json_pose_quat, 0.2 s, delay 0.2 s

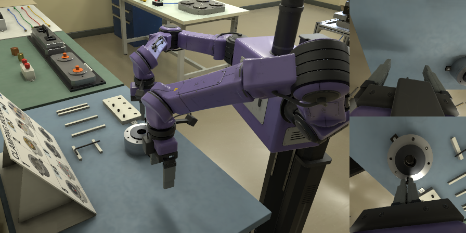R 445 -147 91, 0 0 -100, 99 -15 0, 8. L 458 177 118, 0 0 -100, 13 -99 0, 88. Base. Camera 593 786 680, -22 -82 -53, -97 25 2
{"right": {"position": [0.445, -0.147, 0.091], "rotation": [0.000, 0.757, 0.653, 0.001], "gripper": 0.008}, "left": {"position": [0.458, 0.177, 0.118], "rotation": [0.001, 0.998, 0.067, -0.002], "gripper": 0.088}, "base": [0.000, 0.000, 0.000]}

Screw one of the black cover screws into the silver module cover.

{"right": {"position": [0.445, -0.148, 0.087], "gripper": 0.000}, "left": {"rotation": [0.001, 0.998, 0.066, -0.002]}}
